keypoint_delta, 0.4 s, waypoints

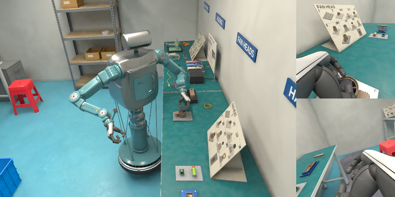R -213 897 1074, 81 50 -31, -36 0 -93, 17, tips 17 24 106, 17 69 107, 7 44 74. L 198 971 1486, -41 81 -43, -72 0 69, 12, tips 17 -28 107, 17 -66 108, 7 -44 74. Base. Camera 1045, -3 50 87, 100 7 0

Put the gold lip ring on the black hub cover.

R500500500t500500500i500500500m500500500 L535465507483498512515498483t498515506i498483506m500500501
